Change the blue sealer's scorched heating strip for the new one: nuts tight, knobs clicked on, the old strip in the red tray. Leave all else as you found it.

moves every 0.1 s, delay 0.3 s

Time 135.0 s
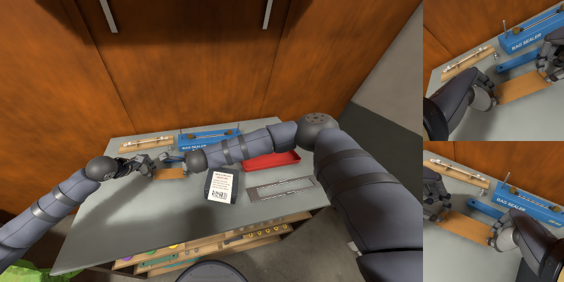C543 R468629341472596497496502600005t515532625i516559625m506545563r490543556l478542551e559555316 L434629339531595502510499401004t516467624i517441625m506455562r490457556l478458551e372598250 E500543

Rt500497500i500503500 Lt500503500i500497500
Rt500496500i499504500 Lt500504500i500496500
Rt500495500i499507500m500498503r500498503l501498503 Lt500506500i500495500m500501505r500502504l501502503
Rt500497500i499507500m500497505r500497504l500499503 Lt499506500i499496500m500501506r500501503l500501503
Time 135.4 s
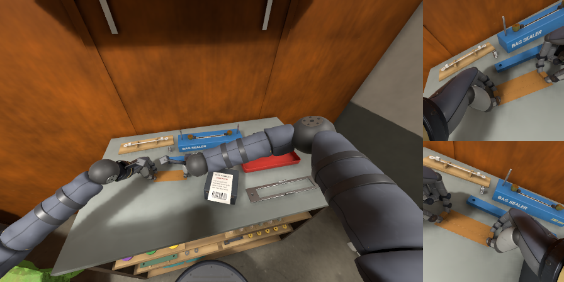C543 R468631341472596497496502600008t515530624i516561625m506545563r490543556l478542551e559556316 L434632339531595502510499401007t516469624i516439625m506455562r490457556l478458551e372598250 E500543

Rm500499507r500498507l500498505 Lt499505500i499497500m500500507r500502506l500502505
Ri500503500l500500503 Lr500500504l500501503
Ri501500500r500500504l500500503 Lm500499503r500500504
Ri500498500m500500502l501500502 Lt500500501m500501504r500501504l501501504
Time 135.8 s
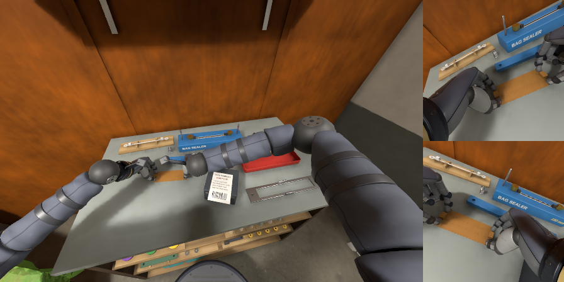C543 R468631341472596497496502600014t515526624i515568625m506542567r490540560l478540554e559556316 L434631338531595502510499401015t515475624i516434625m506456567r490458559l478459554e372598250 E500543

Ri500498500m500500502r500500502 Lt500495499i500504499m500501503l501500503
Rm500500502 Lt501492499i501507499m500500499r500500498l501499499
Rm500500502l500500501 Lt501491498i501508498m500500497r500500497l501500497
R501499500t500496500i500504500m500501502 L501498501t501493499i501506499l501500498
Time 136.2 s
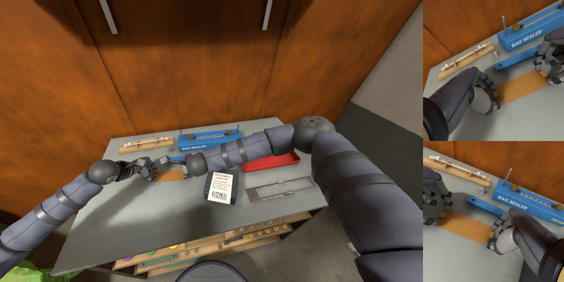C543 R468631341472596497496502600015t515526624i515569625m506543571r490540565l478540558e559556316 L434631338531595502510499401017t515476624i515433625m506456573r490460565l478461558e372598250 E500543

R501492501t500494500i500507500l500499501 L501489502t500499500i500499500m500501500r500500501l501500500
R503484503501500499500i500505500 L503479504500502501500t499507501i499492501m500500502r500500502l500500502
R508478509501501497500 L509472511500508504500t499511501i499488501r500500502
R515477515501502496500 L516470520501513506500t499510501i499489501m500500502r500500502l500500502
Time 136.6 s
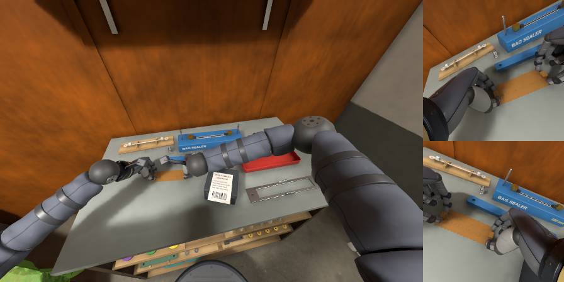C543 R468630341472596497496502600018t515523624i515571625m506543574r490540566l478540559e559555316 L434631339531595502510499401005t516468623i516440624m507457570r490460563l479461556e372598251 E500543

R521478523501502495500 L519473525501516507500m500500502
R525480526500502494500e512477497 L519477526501516507500
R526481528501502493500 L519480525502516507500
R526482528501502492500 L519482524503516507500
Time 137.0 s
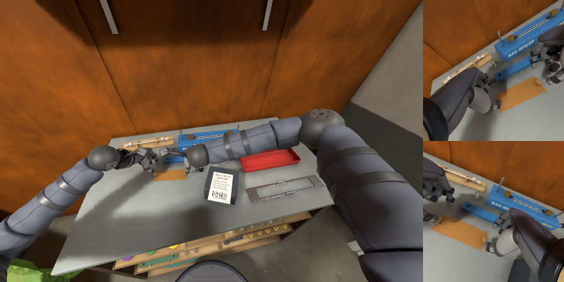C543 R473621346477597499498500600024t515520624i515574625m506543574r490540566l478539560e563548316 L439619345525597499497500400021t515479624i515427625m507457573r490460565l479461559e376597265 E500543

R527485529501503492500 L519484524503516507500
R528486530501503493500 L520485525503516507500
R529488530501502493500 L520487525504516507500
R529489530501502492500e503491498 L519488524504516506500
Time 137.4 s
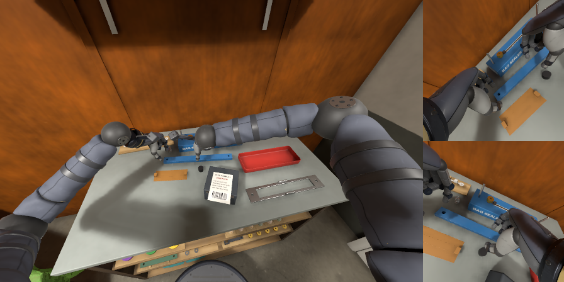C543 R485613358487599501501499600024t515520624i515574625m506544574r490540566l478539560e567541314 L447611356514599498472501404023t515480624i515426625m507457574r490460566l479461559e384594281 E500543

R528490529501503492500e501491498 L518489524505516506500
R527490530501503492500e499494499 L518490524505516505500
R528492531501503492500e498497500 L519492524505516505500
R528494531501503492500 L519494524506516505500
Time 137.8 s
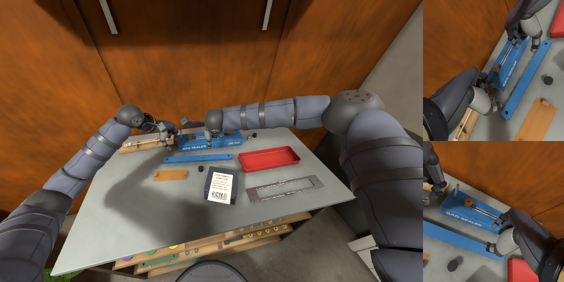C543 R498609371498600502504498600024t515520624i515574625m506544574r490540566l478539560e569537313 L455605366503600500450502414023t515480624i515426625m507457574r490460566l479461559e393590292 E500543

R528497530501503492500 L518497523507516505500
R527500529500503493500 L517500523507516504500
R524503525500502494500 L517508522506515504500
R519507520501502495500 L515514519505513503500
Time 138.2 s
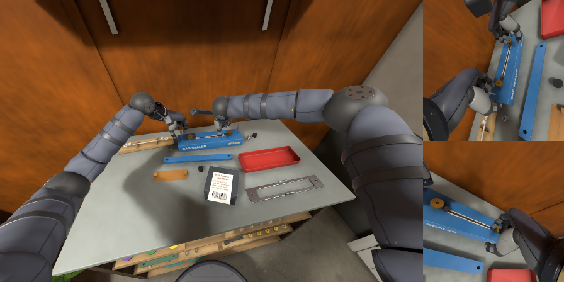C543 R511605385510599503509496600024t515520624i515574625m506544574r490540566l478539560e568537313 L463602377496600508430504429023t515480624i515426625m507457574r490460566l479461559e402586301 E500543

R512509512501501496500 L509516512504508502500
R504509505 L504513505
R500505501 L500509501501501500500
R500503500 L500504500
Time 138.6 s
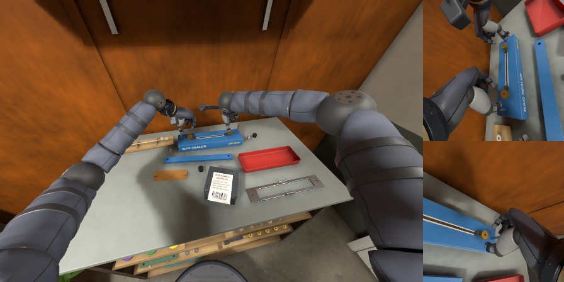C543 R521607394519598502512496599024t515520624i515574625m506544574r490540566l478539560e565541314 L469606386494598517416504445023t515480624i515426625m507457574r490460566l479461559e409585305 E500543

L500502499
hold
L500500500
hold
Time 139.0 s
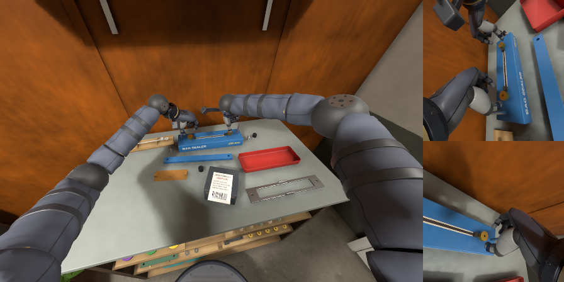C543 R521610395520598503511495599024t515520624i515574625m506544574r490540566l478539560e565542315 L470610387494598519415505447023t515480624i515426625m507457574r490460566l479461559e410586304 E500543

R500500500
hold
R500502500 L500501500
R500509500e497502501 L500509500
R499517500t500504500i500496500e496506501 L500518499t501496500i500503500
R499518500t500507499i500494499 L499519500t501495500
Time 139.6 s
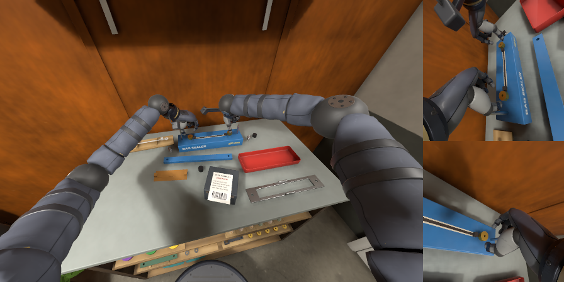C543 R522610395520598503511495599024t515520624i515574625m506544574r490540566l478539560e565542314 L470610387494598519416505447023t515480624i515426625m507457574r490460566l479461559e410587304 E500543

R499514500t500504500i500497500 L499514500t501489498i501510498m500500498r500500498l500500498
R500507500t500504500i500496500 L500507500t500496500i500504500m500500501r500500501l500500501
Lt499498501i499502501r500500501l500500501
Rt500504500i500495500 L501500500500499500500t499504501i499501501
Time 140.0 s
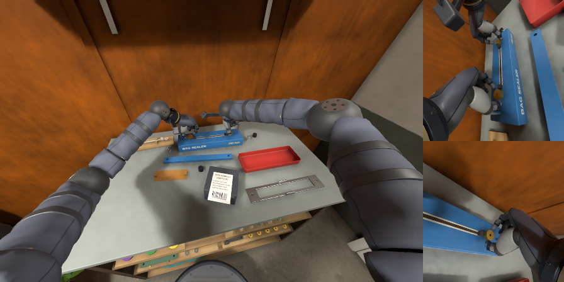C543 R521617395520598502511495599017t515525624i515570625m506543574r490540566l478539560e564545315 L470617387494598519415505447015t516474624i516431625m507457573r490460565l479461559e410589303 E500543

R500500500500499500500t500504500i500496500 Li500504500
Rt500504500i500495500 Li500506500
R501500500500496500500t501508498i501492498m500500499r500500499l501500499 L500500500500496500500
R501500499500481500500t502517494i503483494m500500497r500500497l501500497 L500500500500480500500t501496499i501503499
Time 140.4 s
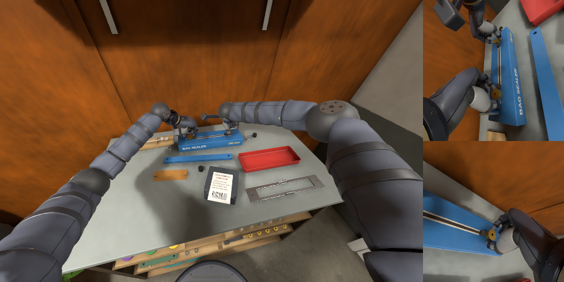C543 R521617395520598503511495599013t515528624i515566626m506544574r490540566l478539560e564545315 L470617387494598519416505446015t515475625i515433625m507457575r490460566l479461560e410590303 E500543

R501500498500464500500t502525491i504476491m500500497e532497494 L500501500500465500500t501486497i502511496m500500498r500500498l500500498
R501500498500461500500m500500497r500500497l501501497 L501500500500461500500t502478493i503521492m500500497r500500497
R501500498500464501500i503476491m500500497r500500497l501501497e525499493 L501499501500464500500t503475492i504525490m500500497r500500497l501500497
R500500499500467501500m500500497 L500499501500467500500m500500497r500500497
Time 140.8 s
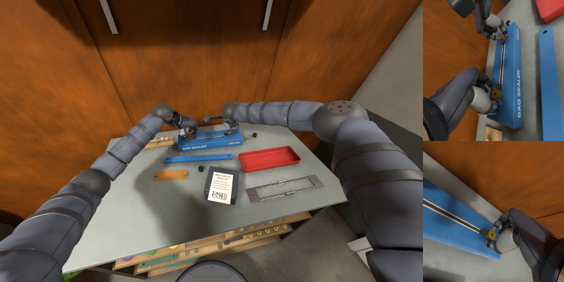C543 R521617395519598508483495598010t516529624i516565625m506544571r490540564l479539557e571545313 L470618387489598516434505425012t514473624i516435625m507457574r490460566l479461559e411592302 E500543

R500500499500469500500m500500497r500500497l500500498 L500499500500469500500m500500497r500500497l501499498
R501500499500471500500 L501500500500471500500m500500497r500500497l500500498
R501500500500471501500t501525491m500500497r500501497l500500498 L501500501500472501500t504477492m500500497r500500497l500500498
R500499500500470500500e504537498 L500500501500470501500
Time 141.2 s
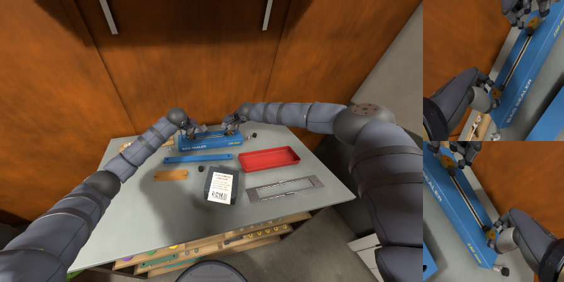C543 R521618395513598516438496578010t516529624i515564625m507544568r490540560l479540554e580547311 L470618387483598509478505403010t514471624i518436625m507457570r490460562l479460556e419593304 E500543

R501499500501468500500m500500497r500501498l500501498e496539500 L500500501500468500500t505477492m500500497r500499497l500499498
R501499500501468500500e485534503 L500500501500469500500
R501500500500478500500 L500500500500479500500t505477492m500500497l500499498
R500500500500491500500t501521493i504480493m500501499r500501499l500501500 Lt504480494i501521492
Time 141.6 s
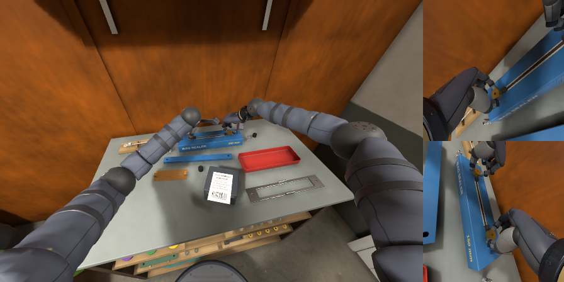C543 R521617395504598519410495544010t516529624i515564625m507544565r490541557l479540552e582561310 L470617387480598501523506403010t514471624i518436625m507457567r491460559l479460554e430592307 E500543

Rt500509498i502491498 L500500499499499500500t502492498i500509497m500499500
R499500500500501500500t500499500i500501500m500500501r500500501l500499500 L500500499499502500500t499501500i501500500m500500502r500500501l500500501
R499500499500512500500t499498500i499502500m500499501r500499501l500499500 L500500499500512500500t499502500i501499500
R499501500500525499500t499498500i499503500 L500500499500525500500t499503500i501498500
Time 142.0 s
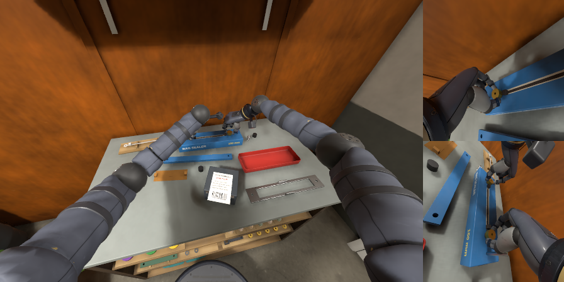C543 R522617395500598520404495526011t517529624i516564625m507545563r490542556l478541551e578566311 L470617387481598497541505409010t515471624i517435625m507456564r491459557l478459552e436591308 E500543

R498500500500532499500t500497500i500503500 L499500499500532500500t499503500i500498500
R498500499500533500500e508486498 L499500498500533500500e467503492
R498499499500533501500t500498500m500500502r500500502l501500502e503497499 L499500498500533500500t500502500m500500501l500501501
R498500500500534501500m500500505r500499503l501499503e495511501 L500500499500534499500i499500500m500500502r500500502l500501502
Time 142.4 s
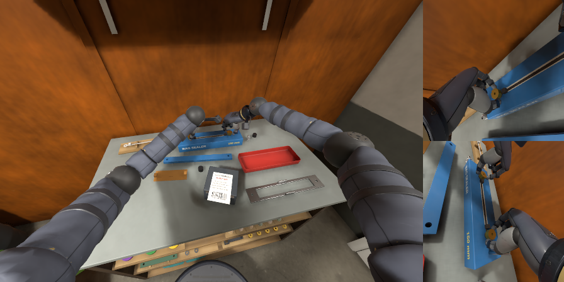C543 R521618395507598519416496554015t516526624i515568625m507544564r490541557l478540551e583562310 L470617387480598503511505401015t514474624i518432626m507457566r491459558l478459553e427593306 E500543

R499500502500540500500i500501500m500500506r500499505e486516503 L500500499500540499500
R499500502500545500500t499500500m500500506l500499505 L498499499500545500500i499500500m500500503l501501502
R499499502500548499500m500500502 L497499499500547499500i499499500m500500504r499500503l501501503
R499499502500544499500t499505500i500495500m500500504r500501504l500500504 L498499500500543499500t501496501i498504500m499500506r499501506l501501505
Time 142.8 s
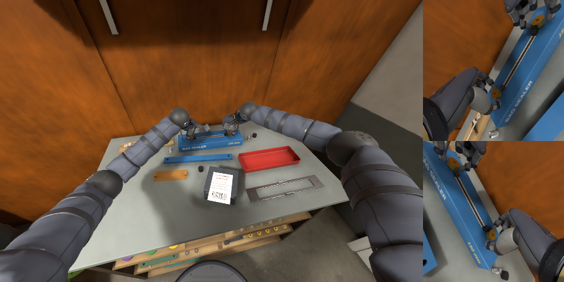C543 R521618395515598512455496589018t516524624i515569625m507543568r490540561l479539554e581565310 L470618387484598512458505409017t514476624i517432626m507457568r491459560l478460554e414593303 E500543

R500499501501526499500 L499499501500525499500l500500504
Rt500505500i500495500 L500499500500508499500t501495500i500506500r500500503
Rt500501500i500499500 Lt500498499i500503499
R502500500499496500500t500510497i501489497m500500499r500500499l501500499 L501500499500495500500t501489497i502512497m500500499r500500499l500500499
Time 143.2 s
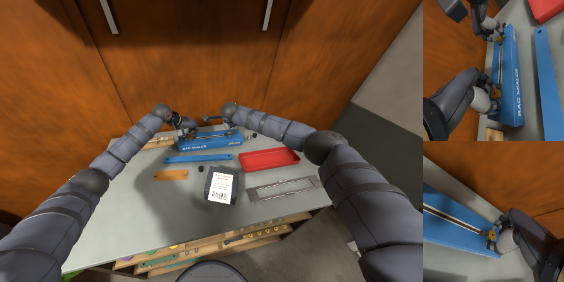C543 R521617395519598503510495599013t515527624i515567626m507543573r491540565l478539559e569565313 L470618387494598519416505446014t515474625i515433626m506457574r490460565l479461559e410589303 E500543

R501501499499479500500t501519494i503480493m500500497r500500497l501500497 L501500500500478500500t502479494i503521493m500500497r500500497l501500497
R501501498500462500500t501525491i504475490e535498491 L501500500500462500500t502481495i503520494
R503500498500455500500i504477491m500500497r499500497l501500497 L502500500500455500500t502485496i502517495m500500497r500500497l501499497
R504500498500454500500t501525491m500500497r499500497e528498491 L502500501500455500500t503487496i502516495m500500497r500500497
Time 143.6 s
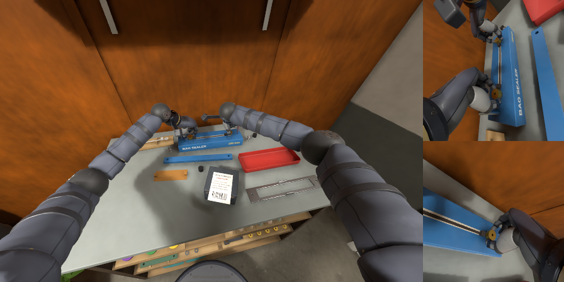C543 R521618395519598505498496600010t516529624i515564625m507543573r491541565l479539558e572566313 L470618387492598518424505435011t514472624i516434626m506457573r490460565l479461559e410590302 E500543

R503500499500458501500i504477491m500500497r500500497l500500498e519500493 L501500502500459500500t504484495i502518494m500500497l500500498
R503500500500463501500m500500497r500500497l500500498 L501500501500463501500t505481494i503520493m500500497r500500497l500500498
R503500501500465501500 L501499501499465501500t505479494i503521493m500500497l500500498
R503500501500465501500t500524491m500500497r500501497l500501498 L500500501499465500500t505480494i503520493m500500497r500499497l500499498
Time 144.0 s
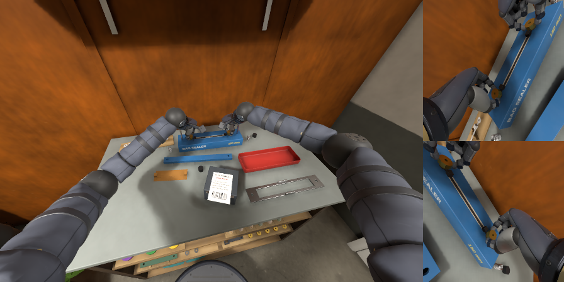C543 R521618395513598515438496578009t516530624i516564625m507543569r490540561l479539555e583565309 L470618387483598509478506403011t513472624i516435625m506457569r490460561l479460555e418593304 E500543

R502500501501464501500 L500500501500465500500t505478493i503523492m500500497l500499498
R502500501501472501500m500500497 L501500501500472501500t505475491i503525490r500499498l500499498
R501501501500486500500m500501498r500501499l500501499 L501500500m500499498r500499499
Rt498512496i502488496m500500499 Lt503487497i501513496m500499500
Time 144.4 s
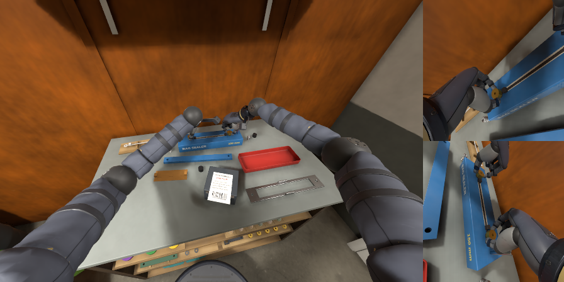C543 R522617395503598520407495537009t518530624i516564625m507543565r490541558l479540552e580569310 L470618387481598500530505405010t514471624i517435626m506456565r490459558l478459553e432591308 E500543

Rt498500500i501500500m500500502r500500501l500500501 Lt501500500i501500500m500500501r500500501l500500501
R500501500500500500500t498498500i500501500r500499501l500499501 Lt500502500i501499500r500501501
Rt498497500i500502500m500500501 Lt501503500i501498500
Rt498497500i500503500 Lt501504500i501498500
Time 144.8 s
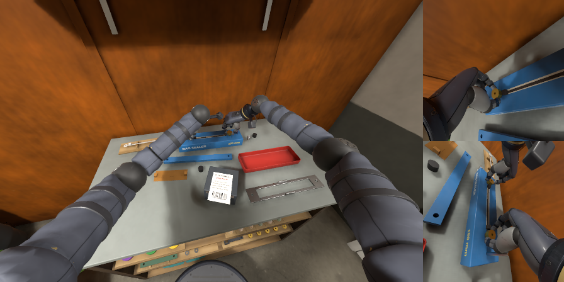C543 R522617395501598520404495526011t520529624i516565625m507544564r490542557l478541552e578569311 L470618387480598497540506409012t514472624i516434626m506456564r490459557l478459552e436590309 E500543

R500501501 Lt500503500
Li500499500
Lt500501500m500501503r500500502l500500501
R499500500500508500500i501502501 L500500500500508500500i498500500m500501506r500500504l500500503
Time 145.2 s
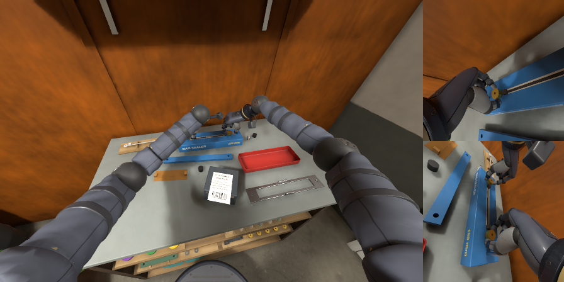C543 R522617395500598520404495526015t518525624i516567625m507544565r490541558l478540553e577569311 L470618387480598497540505409017t514476624i518431626m506456565r490460558l478459553e435590309 E500543

R499500500500522500500 L500500499500521500500t501500500m500500506r500501504l501502505
R500500499500531500500i501501500e520489495 L500500498500531500500m500499505r500502503
R499499499500534500500t500499500i500499500m500500501l501500501 L500500498500534500500m500500502r500500502l500500502
R498499500500534500500t499499500i499499500m500500505r500500502l501499502e504501498 L499499499500534499500m500500502r500500502l500500502e467501492
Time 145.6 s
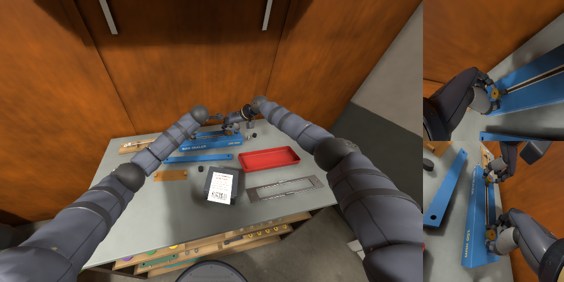C543 R522618395504598519409496540017t518525624i517569626m507544565r490541558l478540553e580569309 L470618387480598500527505404017t514476624i516431626m506457570r490460561l478460556e431592307 E500543

R497500500500535501500t498499500i498500500m500500506l501498503e494516500 L499500499500535499500m500500502
R499501501500540500500m499500505r500501504e485519502 L499500499500540500500r500500502
R499499502500546500500i499501500m499500504r500500504l500500502 L499500498500545500500
R499499502501548500500t499500500l500500502 L498500499500547499500r500499501
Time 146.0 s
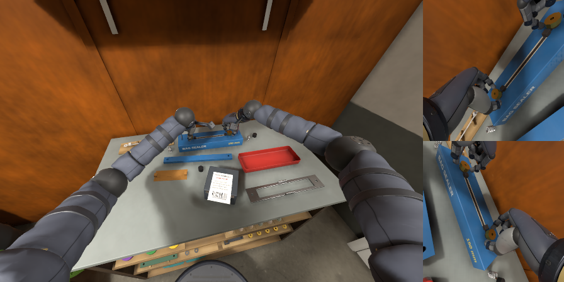C543 R522618395512598515439496579017t517524624i516569626m507543570r490541560l479539555e583569309 L470617387482598510475505403017t515476624i516430626m506457573r490461564l478461559e418592304 E500543

R499499502501545499500t499504500i500496500m500500502r500499504l500501504 L498500500500544499500t500496500i499506499r500499501
R500500501500529499500i500495500 L499499501500528499500t500495500
Rt500504500i500494500 Li500506500
R502500500t500504500i500494500 L501500499t500501500i500501500
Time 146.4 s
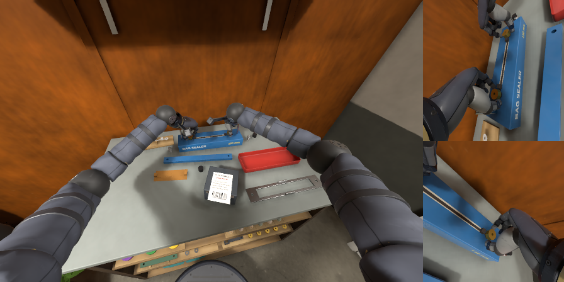C543 R522617395519598505502495600017t515525624i515569626m506543573r491540564l479538558e571572312 L470618387492598518421505439016t515475624i515432626m506457574r490460566l478461559e409589303 E500543

R501500500500496500500t500503500i500495499e504496500 L501500499500496500500t500494498i501506498m500500499r500500499
R501500499500480500500t500509498i501489497m500500498r499500498l500500498 L500501500499480500500t501486496i502512496m500500497r500500497l501500497
R501500498500463500500t501516495i503484494m500500497r500500497 L501500500499463500500t502483495i503516495
R502500497500456500500t501517495i503484494m500500497r500500497l501500497 L502500500500455500500m500500497r500500497
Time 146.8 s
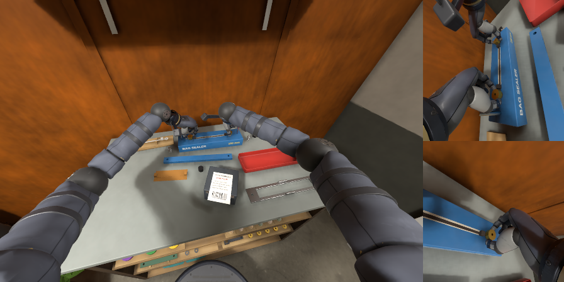C543 R521617395519598503509495599012t515527625i515565626m506543574r491540566l479539560e568571313 L470617387494598519417505445012t515473624i515435625m506457574r490460566l478461559e409589303 E500543

R502500498500454500500t501518495i503482494m500500497r500500497e528498491 L502500501501454500500i502516495m500500497r500500497l501500498
R502500498500457500500t500517495m500500497r500500497l501501497 L501500501500457500500m500500497l500500498
R502500499500461501500i503481494m500500497r500500497 L501499501500461500500t504485496m500500497r500500497l500500498
R502500500500463501500t500516495m500500497r500500497l500500498 L501500501500463501500m500500497l500500498
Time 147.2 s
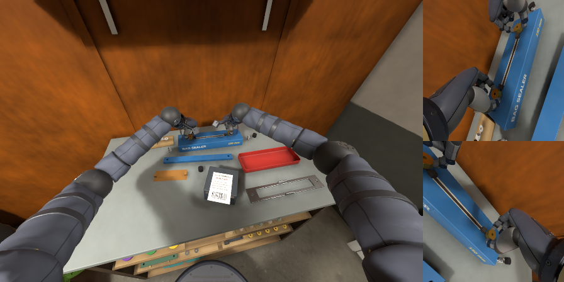C543 R521618395515598513451496587010t516529624i516565625m506543570r490540563l479539557e581571309 L470618387485598512463505407010t514471624i516436625m506457570r491460562l479461556e414592303 E500543

R502500500500463501500m500500497r500500497l500500498 L501500500500463501500m500500497r499500497l500499498
R502500500500463500500 L501500500499463501500
R501500500500473500500i502481494m500500497r500501498l500501498 L501500500499474501500m500499498r500499498l500499498
Rt499514496i502483495 Lt502487497i502514496r500499499
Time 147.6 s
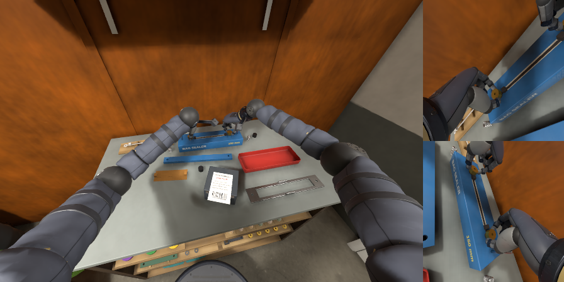C543 R522617395505598519412495548010t516530624i516565626m506544566r491540559l479540554e581572308 L470617387481598502519506402010t515471624i515436625m506457566r490460559l479460553e428591307 E500543

Rt499507498i501492498m500500499 Lt501494499i501507499l501500500
R500500499500501500500t499500500i501500500m500500502r500499501l500499501 Lt500501500i500499500m500501501r500501501l500500501
R499500499500511500500t499498500i501502500e511497497 L500500499500511500500t500502500i500499500
R499500500499525500500t499497500i501503500 L500500499500526500500t500503500i500498500
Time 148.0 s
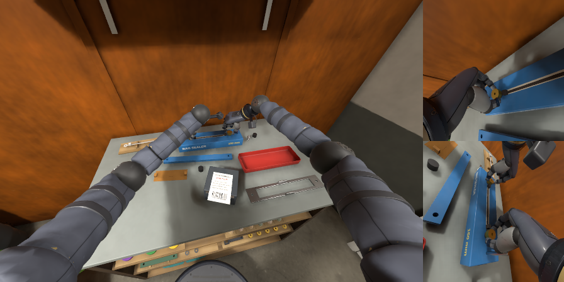C543 R522617395501598520404495526010t517529624i515565626m506544564r491541557l479541552e577572310 L470617387480598497540506409011t515471624i515435625m506456564r490459557l479459552e435590309 E500543

R499500500500534500500t500497500i501503500 L499500498500535500500
R498500500500537500500i500502500e508507495 L499500498500537500500
R497500500500538501500e496520496 L499500498500537499500i500500499
R498500501500541500500t500499500e487519499 L500500499500540499500
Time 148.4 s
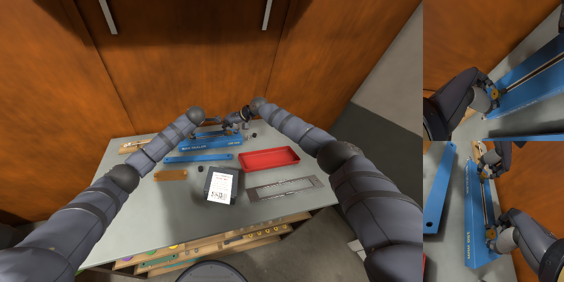C543 R522618395507598519416496555015t517526624i516569626m506544566r491540558l478540553e582570308 L470618387480598503509505401014t515474624i515432626m506457565r490460558l478459552e426592306 E500543

R499499502500545500500t499499500m500500504r500500502l501499502 L499500499500544500500
R498499502500547500500i499500500m500500506r500500505l501498503 L498499499500547500500i500499500m500500504r500500502l500500502
R499499502500548499500t498500500i499498500m500500507r500500505l500500505 L497499500500547499500m500500509r500500506l501501506
R499499501501536499500t499505500i499494500r499501505l500500505 L498499500500535499500t501496501i500503501r500500507l501502507
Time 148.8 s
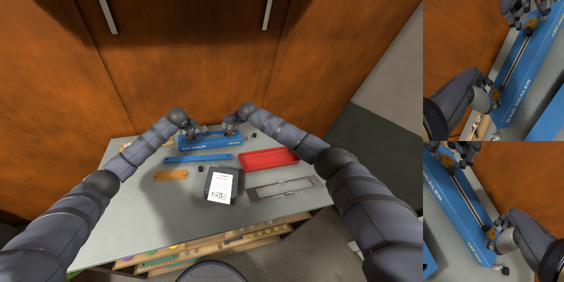C543 R522618395516598511462496593017t517525624i516570626m506543567r491539559l479539553e578577308 L470618387485598514451505413015t514474624i515432625m506457565r490460558l478459552e413592303 E500543

R499499500501517499500i500493500 L499499501500516499500
Ri501493499 Lt500495500i500505500l500500502
R502500499499499500500 Lt500500499i500507500
R501501499499487500500t500509498i501488497m500500498r500500499l500501498 L501500500500487500500t500496499i500503499
